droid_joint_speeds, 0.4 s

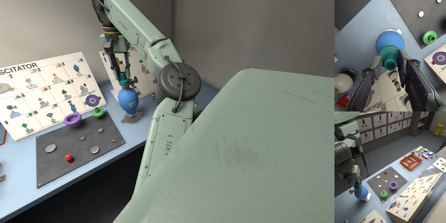R joints 74 110 -72 59 -80 115 -133, 660 -401 247, 0 1 -100, 84 54 1, 30. Torso joints 585. Base. Camera 204 -69 515, 43 -61 -67, -82 -57 0

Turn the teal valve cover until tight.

[0.01, 0.01, -0.03, 0.01, 0.03, -0.02, -1.01, 0.90, 0.001, 0.000, 0.000, 0.000]
